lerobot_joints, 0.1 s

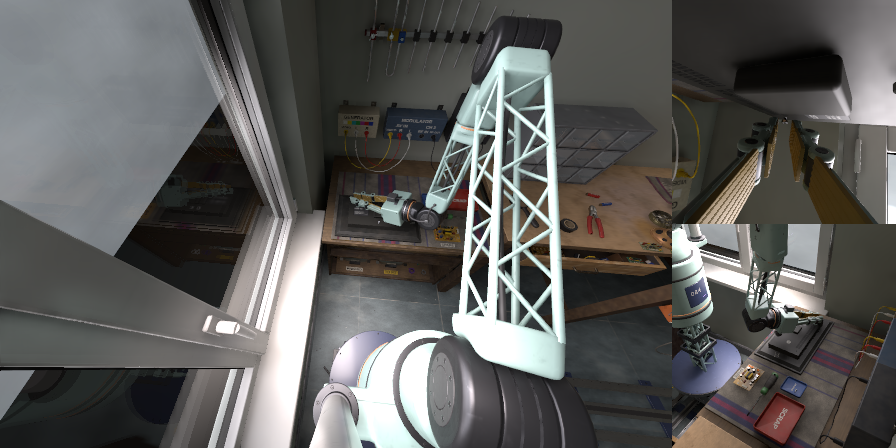R joints 10 70 128 116 75 -17, 706 184 85, 47 80 -37, -86 50 0, 18. Torso joints 211. Camera 49 217 882, 54 5 -84, 9 -100 0
{"j1.pos": 9.6, "j2.pos": 70.0, "j3.pos": 127.6, "j4.pos": 116.0, "j5.pos": 75.1, "j6.pos": -17.0, "grip.pos": 10, "t1.pos": 210.8}

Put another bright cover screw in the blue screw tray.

{"j1.pos": 9.6, "j2.pos": 70.0, "j3.pos": 127.6, "j4.pos": 116.0, "j5.pos": 75.2, "j6.pos": -17.1, "grip.pos": 0, "t1.pos": 210.8}
